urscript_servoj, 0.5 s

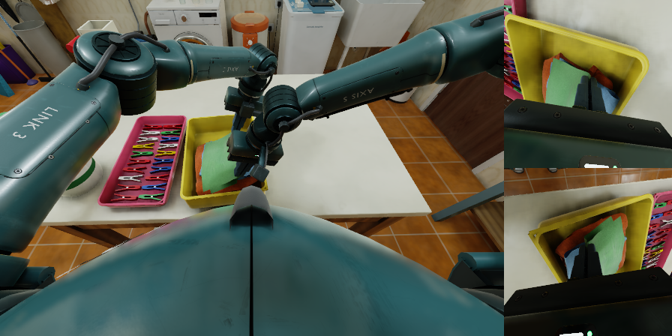R joints 104 21 -116 114 -88 43 -97, 368 30 965, 3 39 -92, -14 91 38, 2. L joints 92 -6 -115 46 -79 93 56, 542 50 944, -10 35 -93, 10 -93 -36, 2. Torso joints 443. Base. Head 0 55. Camera 101 0 1360, 57 0 -82, 0 -100 0
servoj([1.8149, 0.3668, -2.0324, 1.9952, -1.5412, 0.7449, -1.6954]) # right
rq_move(250) # right
servoj([1.6008, -0.0968, -2.0127, 0.8020, -1.3840, 1.6146, 0.9798]) # left
rq_move(250) # left
set_torso([0.443])
set_base([0.000, 0.000, 0.0000])
set_head([-0.0018, 0.9596])

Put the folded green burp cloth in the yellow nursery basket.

servoj([1.8085, 0.3915, -2.0398, 2.0064, -1.5516, 0.7339, -1.7070]) # right
rq_move(243) # right
servoj([1.5875, -0.1299, -2.0190, 0.7553, -1.3889, 1.6226, 0.9676]) # left
rq_move(245) # left
set_base([0.000, 0.000, -0.0001])
set_head([-0.0029, 0.9591])
